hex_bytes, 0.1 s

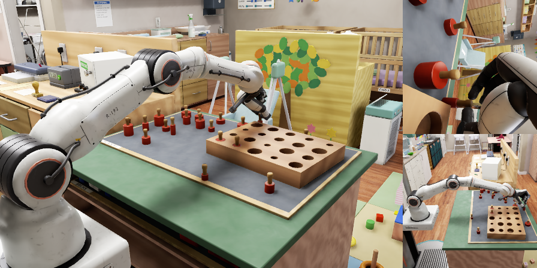R 232 432 1343, 58 75 31, -39 -7 92, 8, tips 25 45 154, 25 86 157, 9 62 105, -14 57 94, -30 55 84. Base. Camera 494, -1 35 94, 100 3 0

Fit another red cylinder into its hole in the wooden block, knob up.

800800800800800800F937FA8118007FF7EA801800800800800800800800800800800800800
